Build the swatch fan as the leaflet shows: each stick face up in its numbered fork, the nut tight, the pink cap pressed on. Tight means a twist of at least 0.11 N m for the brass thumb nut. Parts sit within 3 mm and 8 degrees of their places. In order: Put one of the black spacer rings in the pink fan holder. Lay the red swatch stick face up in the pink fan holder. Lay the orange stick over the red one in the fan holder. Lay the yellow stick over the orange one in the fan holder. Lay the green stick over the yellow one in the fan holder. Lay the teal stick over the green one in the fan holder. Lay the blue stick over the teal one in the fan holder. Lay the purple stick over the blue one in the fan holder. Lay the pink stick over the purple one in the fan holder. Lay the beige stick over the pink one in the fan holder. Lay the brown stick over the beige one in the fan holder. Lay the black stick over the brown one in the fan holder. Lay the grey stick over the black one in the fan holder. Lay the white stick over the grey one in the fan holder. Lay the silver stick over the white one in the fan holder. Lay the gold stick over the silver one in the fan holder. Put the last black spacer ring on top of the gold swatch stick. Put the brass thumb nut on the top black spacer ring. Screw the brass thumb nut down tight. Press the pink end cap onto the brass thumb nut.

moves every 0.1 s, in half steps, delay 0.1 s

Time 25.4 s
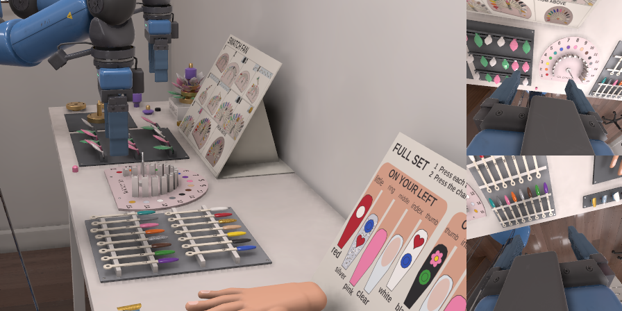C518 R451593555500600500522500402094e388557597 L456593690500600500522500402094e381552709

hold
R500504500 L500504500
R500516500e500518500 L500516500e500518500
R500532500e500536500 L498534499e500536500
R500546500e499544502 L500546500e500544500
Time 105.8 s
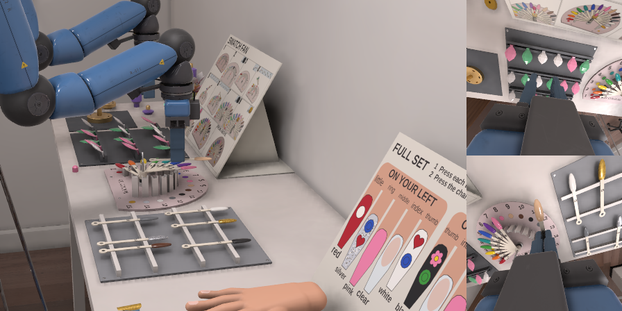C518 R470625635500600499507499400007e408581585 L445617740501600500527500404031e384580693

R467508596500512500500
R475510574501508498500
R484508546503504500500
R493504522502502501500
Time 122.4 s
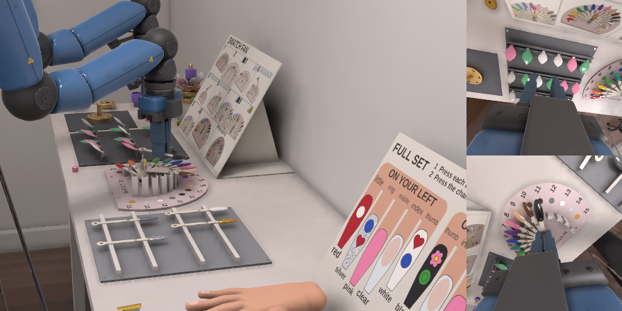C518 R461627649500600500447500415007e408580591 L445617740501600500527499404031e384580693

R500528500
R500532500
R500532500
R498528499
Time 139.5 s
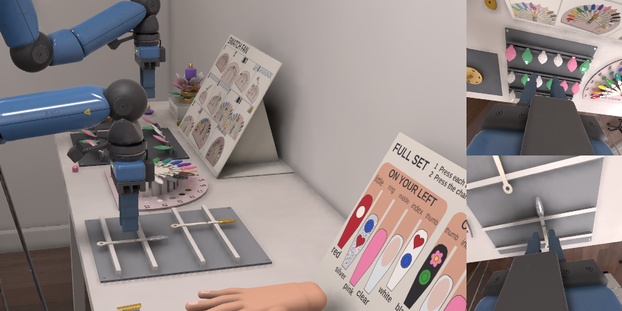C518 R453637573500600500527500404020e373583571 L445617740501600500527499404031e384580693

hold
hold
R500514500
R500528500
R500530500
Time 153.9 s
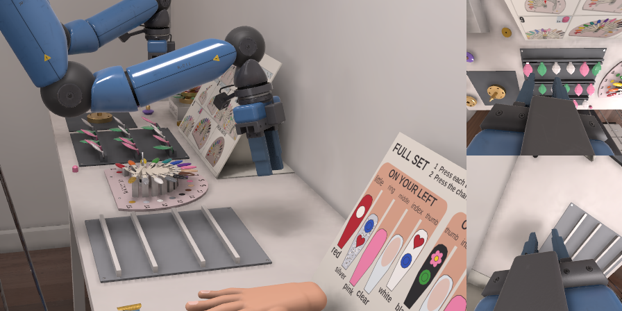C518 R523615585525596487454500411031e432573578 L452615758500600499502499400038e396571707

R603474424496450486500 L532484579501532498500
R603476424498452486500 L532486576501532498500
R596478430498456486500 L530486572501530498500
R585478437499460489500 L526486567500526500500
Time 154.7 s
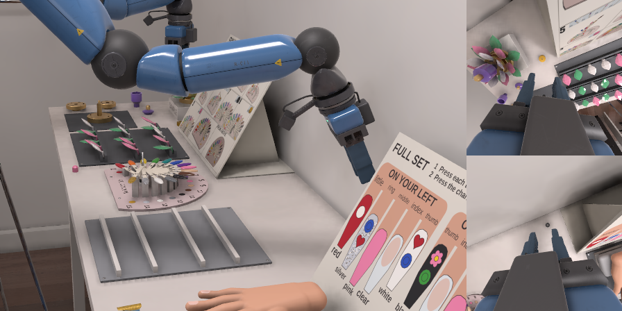C518 R557607559542591504509500400031e454558565 L463610785500600499466499406038e409551727

hold
hold
hold
hold
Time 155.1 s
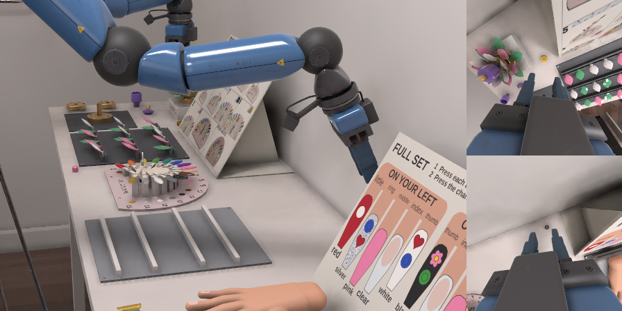C518 R558607559542591504509500400031e454558565 L463610785501600499466499406038e409551727

hold
hold
L500498497
hold
hold
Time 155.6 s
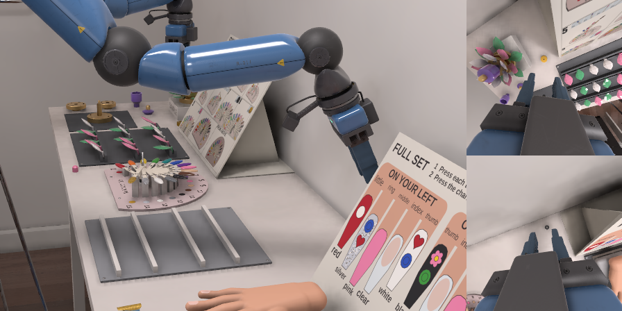C518 R558607559542591504509500400031e454558565 L463610785501600499466500406038e409552726

hold
R500502500 L500504500
R500512500e500514500 L500514500e500512500
R500528500e500530500 L499526502e500530500
R499542502e500542500 L500540500e500542500
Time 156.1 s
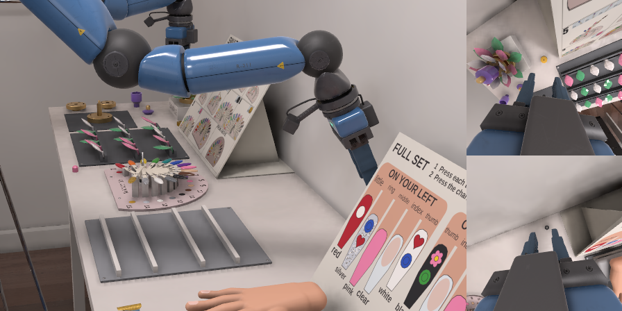C518 R558610559542591504509500400031e454561565 L463613785501600499466500406038e409555727

R500550500e500544500 L500550500e500542500
R500552500e500542500 L500552500e500542500
R500544500e500542500 L500544500e500540500
R500538500e500542500 L498538499e500542500
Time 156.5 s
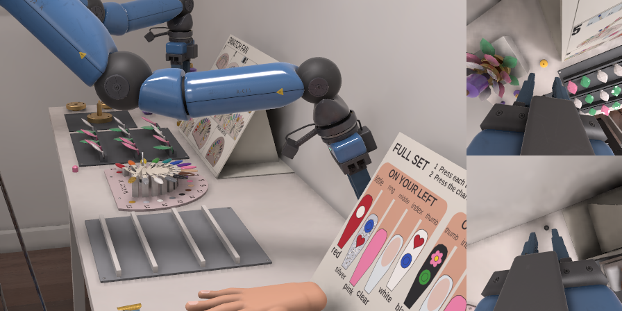C518 R558621559542591504509500400031e454570565 L463624785500600499466499406038e409564727

R498538499e500542500 L498538499e500542500
R498538499e500540500 L498540499e500540500
R500538500e500540500 L500538500e500538500
R500538500e500540500 L500538500e500538500
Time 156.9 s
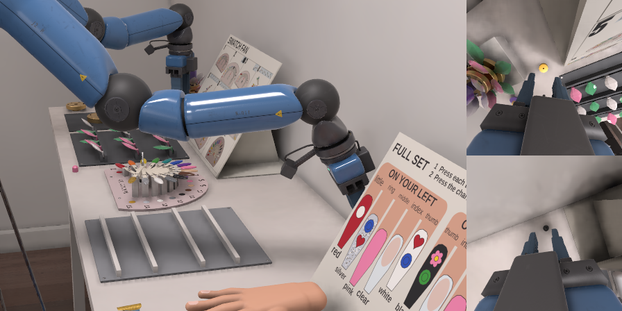C518 R558630559542591504509500400031e454579565 L463633785501600499466499406038e409573726

R500540500e500540500 L500538500e500540500
R500532500e500540500 L500532500e500540500
R500518500e500534500 L500520500e500534500
hold
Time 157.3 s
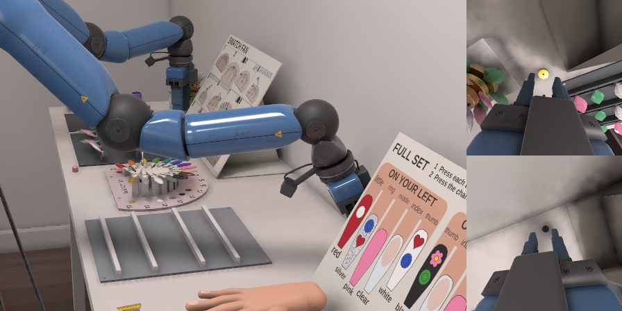C518 R558636559542591504509500400031e454588565 L463640785500600499466499406038e409581726

hold
hold
R498502499
hold
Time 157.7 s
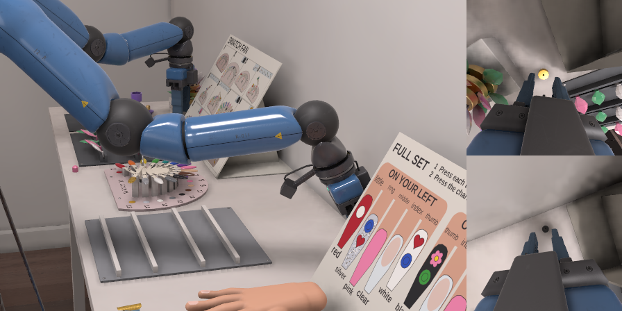C518 R558636559542591504509500400031e454588565 L463640785501600499466499406038e409581727

R502506501 L499504502
R507514501 L499512502502502501500
R513524500 L499520502
R516534500 L499528502500500500500
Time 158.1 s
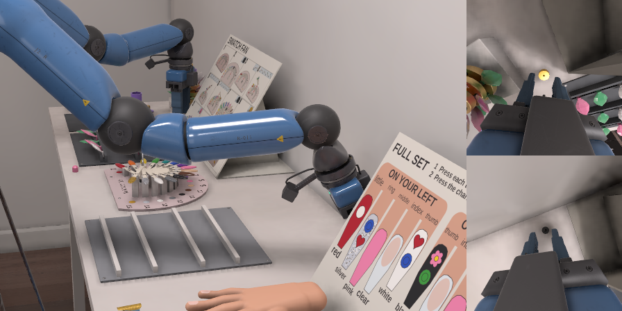C518 R559639559542591504509500400031e455586565 L463642785500600500465500406038e409581727

R516538500 L499528502
R516532500 L500524500
R511522499500498500469 L498518499500500500462
R506510499 L498510499
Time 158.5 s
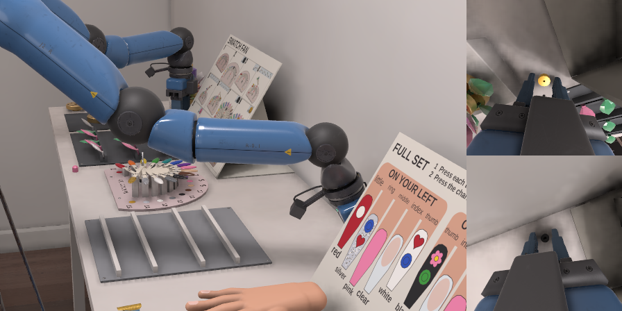C518 R563647559542591504510500400031e459582564 L463648785500600500465500406038e409581727

L498504499
R500500500
hold
hold
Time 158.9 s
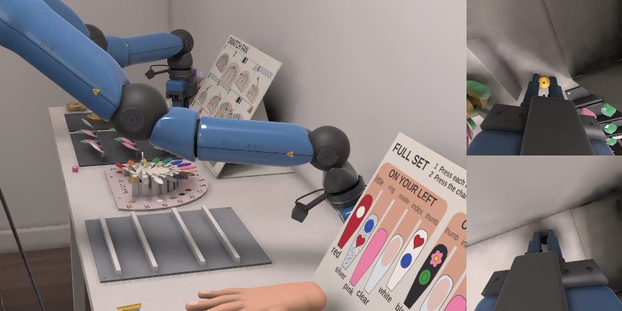C518 R563647559542591504510500401016e460581564 L463648785500600500465500406022e409581727

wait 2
R500498500 L500496500
R500490500e499492502 L500488500e500488500
R500474500e499476502 L500474500e500474500
R498460499e497466500 L500460500e500464500
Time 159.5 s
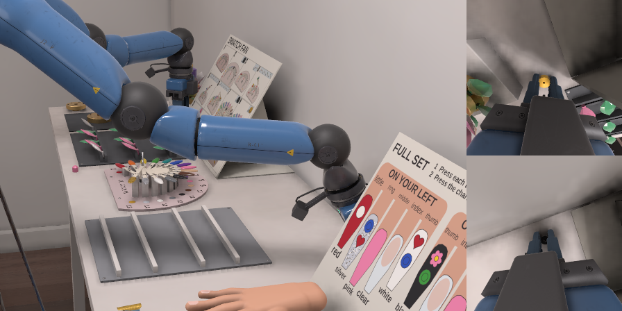C518 R563644559542591504510500400016e460579564 L463645785500600500465500406022e409578727

R497450500e497464500 L498450499e498462499
R497450500e497462500 L498452499e498462499
R500456500e500460500 L500458500e500460500
R501462498e500460500 L500462500e500460500
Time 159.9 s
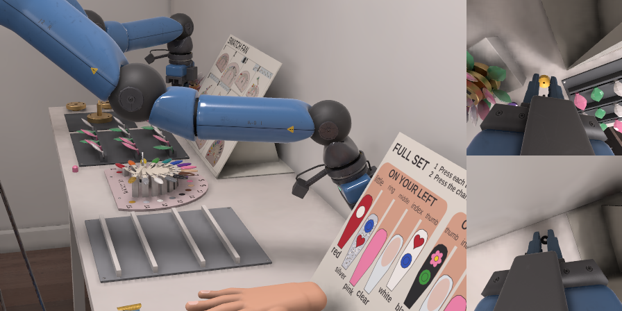C518 R563634559542591504510500400016e459571564 L463635785500600500465500406022e409570727

R500462500e500462500 L500460500e500462500
R500460500e499462502 L500460500e500462500
R500462500e500462500 L498462499e500462500
R500464500e500462500 L498464499e500462500
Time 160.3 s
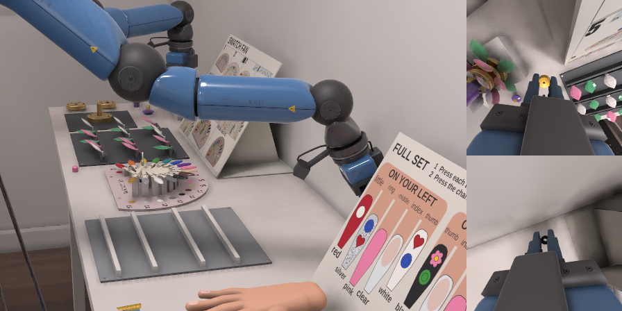C518 R563626559542591504510500400016e459562564 L463627785500600500465500406022e409561727

R500464500e500462500 L500464500e500462500
R500464500e499462502 L500464500e500462500
R500466500e500462500 L500464500e500460500
R498472499e500460500 L500472500e500460500
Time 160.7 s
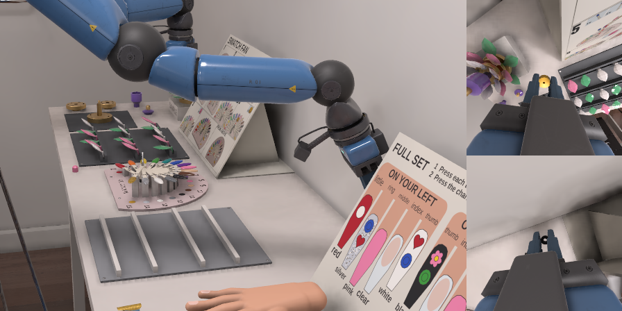C518 R563618559542591504510500400016e459554564 L463619785500600500465500406022e409553727

Re500474500 L499486502e500474500
hold
R500500500
hold
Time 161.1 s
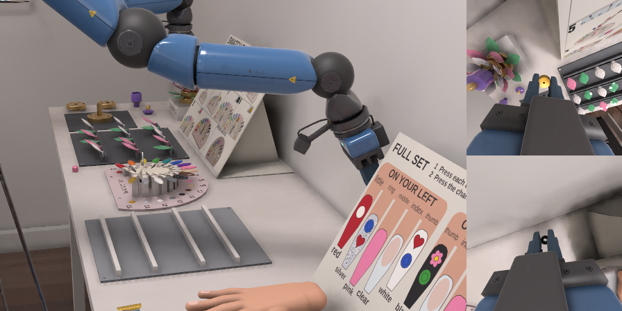C518 R563616559542591504510500400016e460550564 L463617785500600500465500406022e409550727

hold
R492498507
R481498518
R455500538500496500500 L497498495500496500500
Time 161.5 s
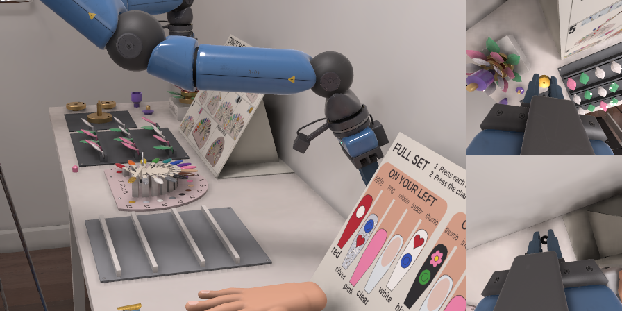C518 R561616561542591504510500400016e457553565 L463617785500600500465500406022e409550727

R430498560500492500500 L496498489500490500500
R415500576500490500500 L491500475500478500500
R406500584500488500500 L486498463500464500500
R402500586500488500500 L482500452500456500500
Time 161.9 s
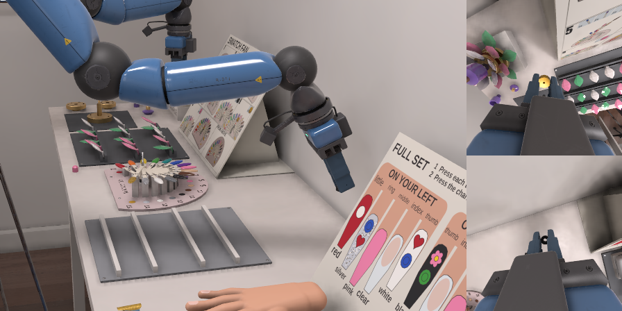C518 R544616576542590507517500401016e439569572 L461617780500600500481500402022e406556722

R402500586500488500500 L481500447500452500500
R405502585502488501500 L479502445500450500500
R405502585502490501500 L481502447500450500500
R404502587500490500500 L482502448497450500500
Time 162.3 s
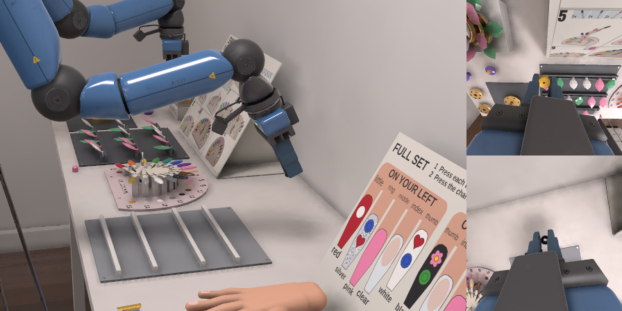C518 R523616595542590511525500403016e421578576 L457617768500600501519501402022e400566713

R404502587500488500500 L481502447497450500500
R404500587502488501500 L480502448500450500500
R402500586500488503500 L481500447500450500500
R402502586499488502500 L481500447500450500500
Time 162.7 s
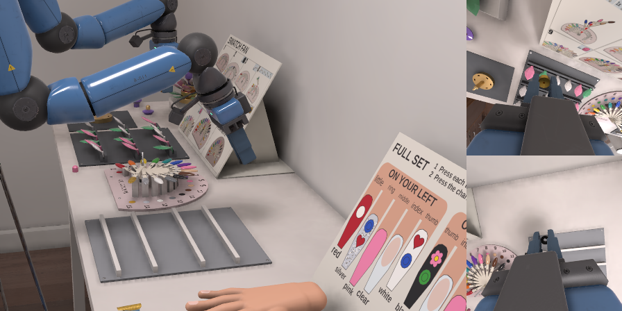C518 R501616613540590514533500406016e405582577 L453618757501600500555500416022e394572704

R404502587500488500500 L481500447500450500500
R404500587502488501500 L482500448500450500500
R404500587502488501500 L481500447497450500500
R404502587502488501500 L481500447497450500500
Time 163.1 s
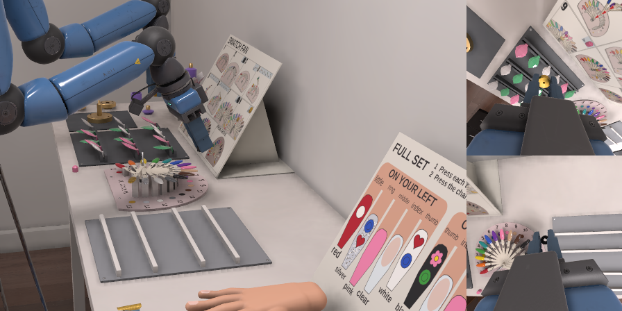C518 R480616632539590517541499409016e395583575 L449618745500600500582500443022e388577696

R404504587502488501500 L481500450500450500500
R406512584502490501500 L483500454500454500500
R411520578502490501500 L485500458500460500500
R426528564500490500500 L489500469500470500500
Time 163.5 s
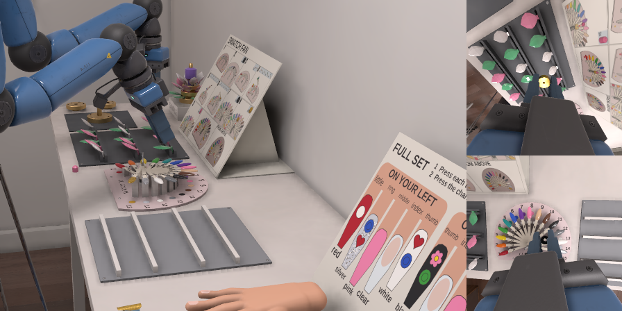C518 R460618649538590520548500412016e392583574 L446618735500600501597500474022e382580690

R446530549 L492500478499480502500
R469522529500496503500
R486512514 L500500497500498500500
hold
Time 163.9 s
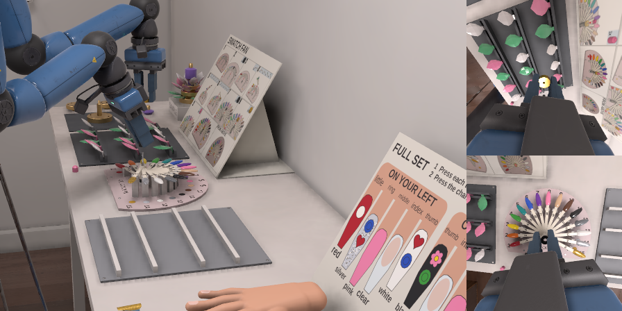C518 R452623657537591521551500414016e392583575 L445618732500600500599500483022e381580689

hold
hold
R500502500
R500508500
R501520498
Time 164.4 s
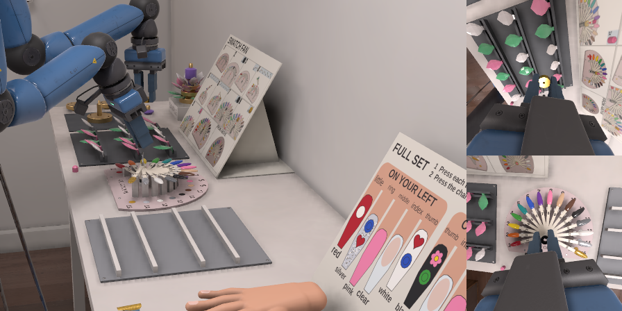C518 R452624657536591521551500414016e392583575 L444618732500600501599500483022e381580688

R501530498
R500534500
R498534499
R498528499
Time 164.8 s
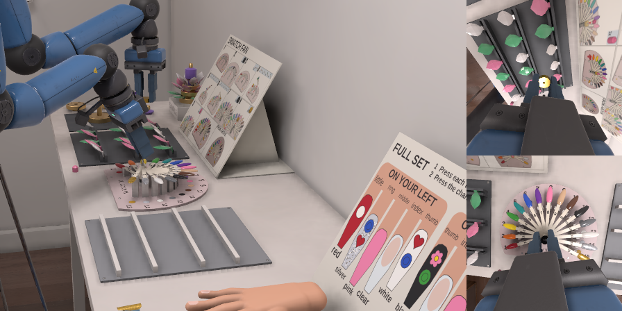C518 R452631657536591521551500414016e392583575 L445618732500600501599500483022e381580688

R498518499501500498515
R498510499
R500504500
hold
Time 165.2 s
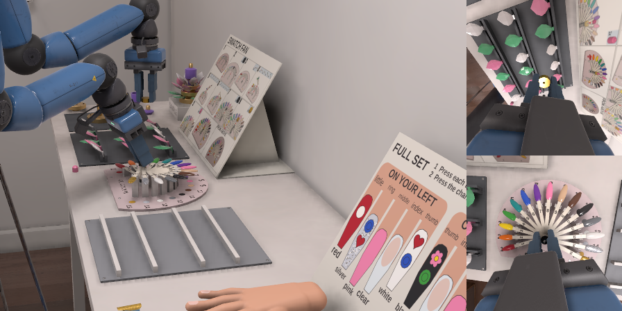C518 R452634657537590522551500414017e391583574 L445618732500600501599500483022e381580688

hold
hold
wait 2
R500486500
R500468500
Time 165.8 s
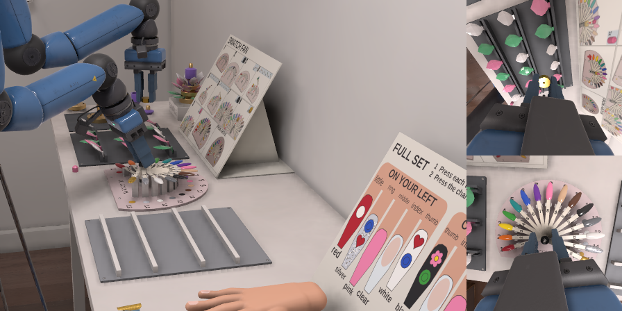C518 R452633657537590522551500414031e392583574 L445618732500600501599500483022e381580688

R500446500
R498434499 L500500497
R502446491499502502500 L500500490500496500500
R509466476496502505500 L501502476500488500500
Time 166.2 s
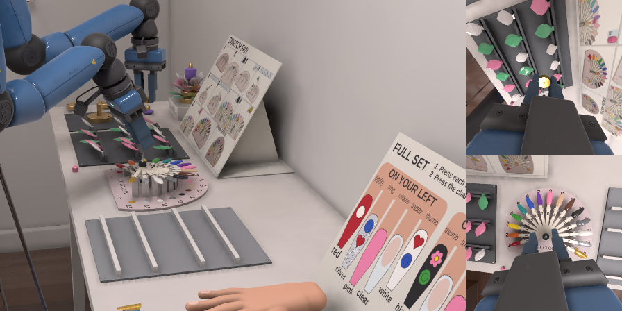C518 R452621656537590521550500414031e392583575 L445618731500600501599500484022e380580688

R521484445494506511500 L505504442500476500500
R532496414492510514500 L506504408498462499500
R540502391491512518500 L508504387498452499500
R541502380490514520500 L508504377500448500500
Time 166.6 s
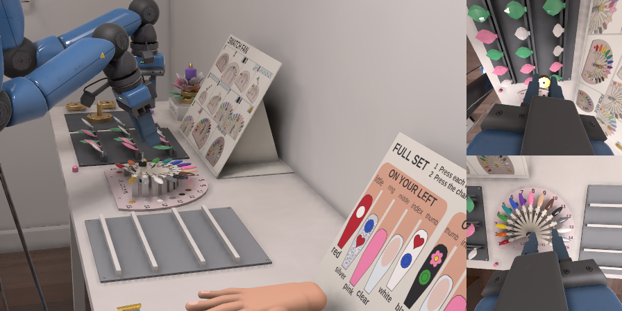C518 R459619639528595514545500411031e391583572 L446619713500600501599500511022e376582682

R542502378490514520500 L509506372500446500500
R544502379490514520500 L509504372498446499500
R543500381491514521500 L508502374498446499500
R542500383491514521500 L509502375497446500500
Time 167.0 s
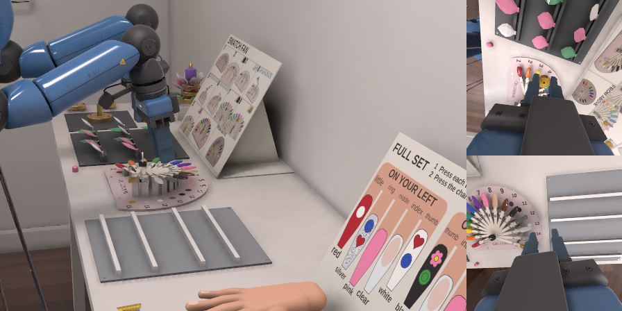C518 R468619612514599506535501406031e392583573 L448620686500600502587499550022e372583676

R540500391491512518500 L509500375497446500500
R535502408492510517500 L509498382498450499500
R524500435494508511500 L506498405498460499500
R515500461495506506500 L505500432497470500500
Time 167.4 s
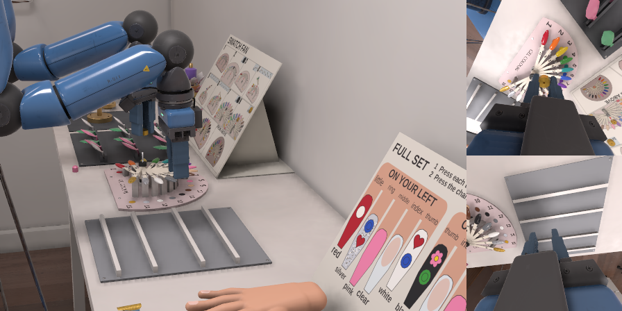C518 R475619593502600501528501404031e399583574 L450620661500600501563499577022e374582673

R506500482 L503500461497482500500
L501498483
R500498500500500500500 L501498496
hold
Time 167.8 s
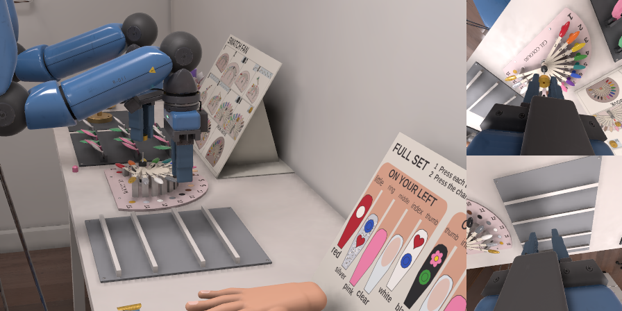C518 R476619590501600500527500404031e401583574 L450620656500600500557500582022e375582672

hold
hold
L501502498500498500500
L501506498
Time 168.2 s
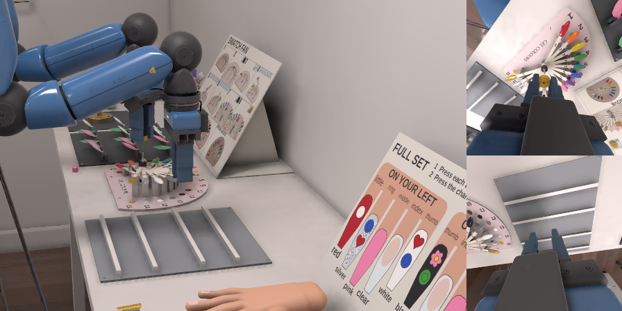C518 R476619590500600500527500404031e401583574 L450620655500600500557500582022e375582672

L500516500
L499524502
L499528502
L500528500
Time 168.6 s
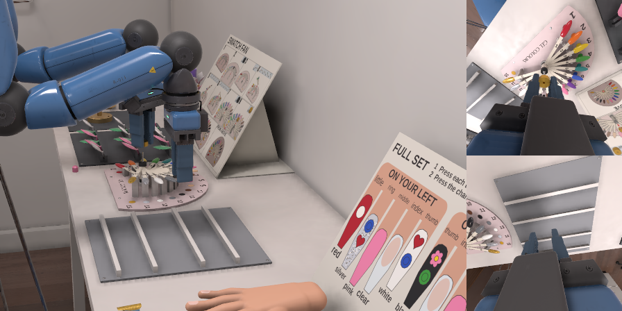C518 R476619590501600500527500404031e401583574 L451625656500600500556500583022e374582672

L500528500
L500526500
L500522500
L500514500
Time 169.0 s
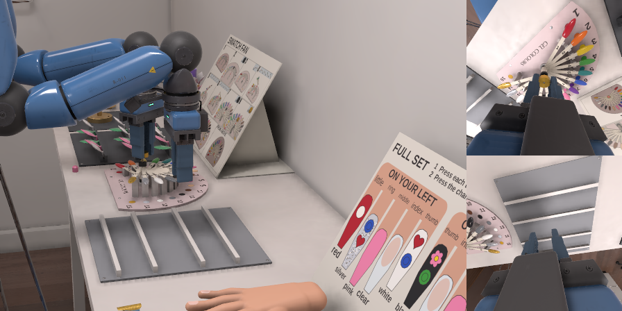C518 R476619590501600500527500404031e401583574 L451631656500600500556500583022e373582673

L500508500
hold
hold
L501502498500528500500
L501502498500560500500
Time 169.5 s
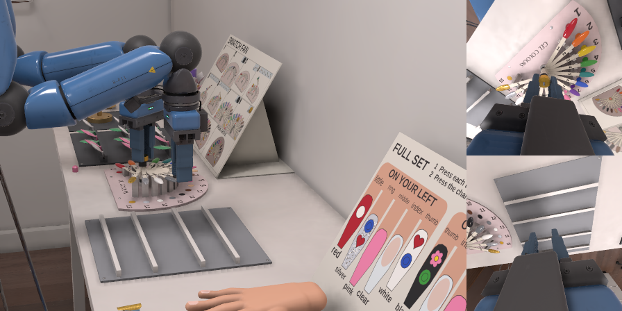C518 R476619590501600500527500404031e401583574 L450632656500600500559500581022e373582673

L501502498500588500500
L501502498500606500500
L500502500500614500500
L500502500500616500500
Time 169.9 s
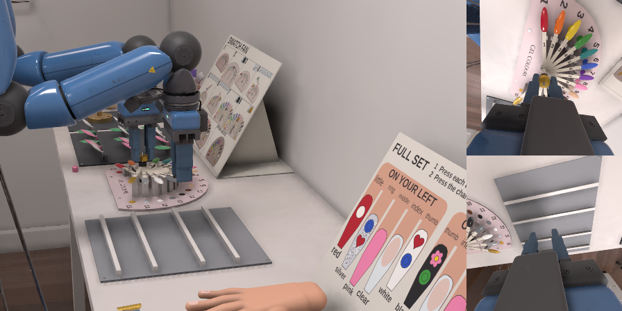C518 R476619590501600500527500404031e401583574 L450632656500600500597500525022e373582673

L500502500500614500500
L500502500500614500500
L500502500500616500500
L500502500500616500500
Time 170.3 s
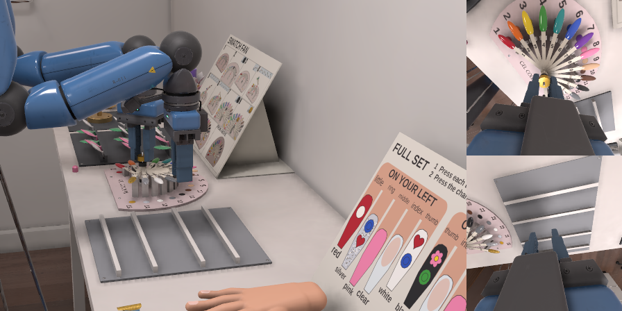C518 R476619590501600500527500404031e401583574 L450632656500600500582500443022e373582673

L500502500500616500500
L500502500500616500500
L501502498500616500500
L501502498500614500500
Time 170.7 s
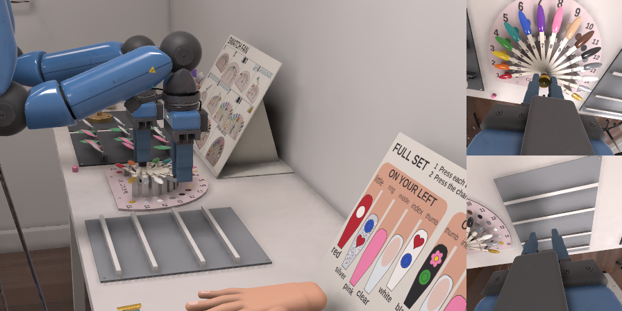C518 R476619590501600500527500404031e401583574 L450632656500600500509500400022e373582673

L501502498500614500500
L501502498500616500500
L501502498500616500500
L501502498500616500500
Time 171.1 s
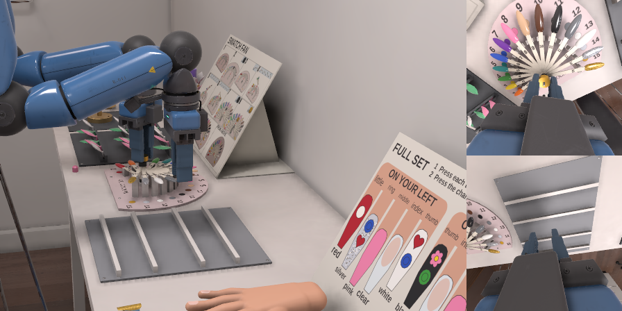C518 R476619590501600500527500404031e401583574 L450632656500600500430500428022e373582673

L501502498500616500500
L501502498500616500500
L501502498500616500500
L501502498500614500500
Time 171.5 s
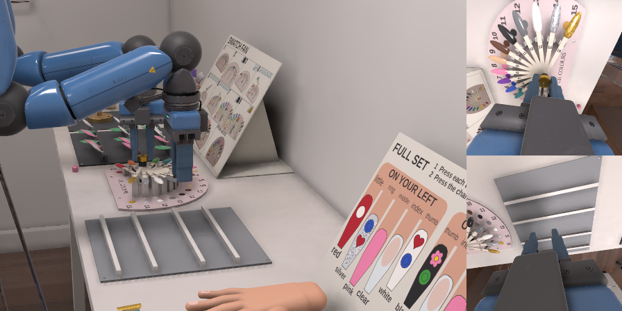C518 R476619590501600500527500404031e401583574 L450632656500600500400500507022e373582673

L501502498500616500500
L501502498500616500500
L501502498500616500500
L501502498500612500500
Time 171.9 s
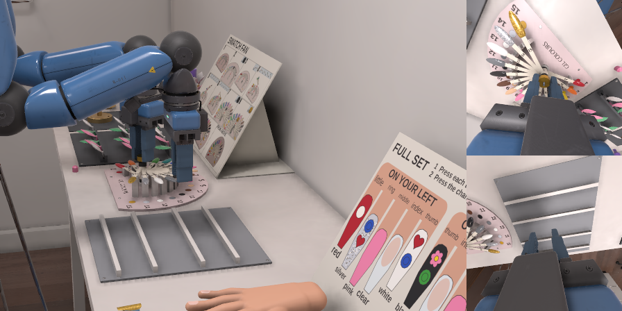C518 R476619590501600500527500404031e401583574 L450632656500600500441500581022e373582673

L501502498500590500500
L501502498500566500510
L501502498500536500509
L501502498500512500500
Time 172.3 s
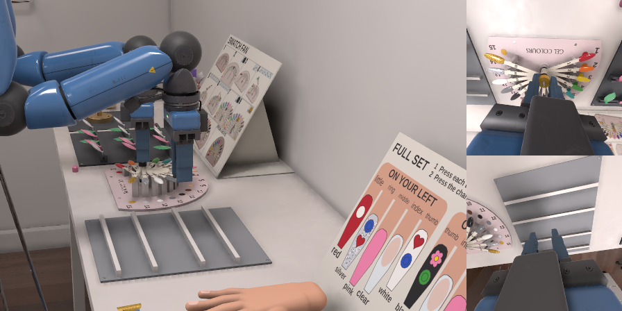C518 R476619590501600500527500404031e401583574 L450632656500600500497500600022e373582673

hold
hold
hold
hold
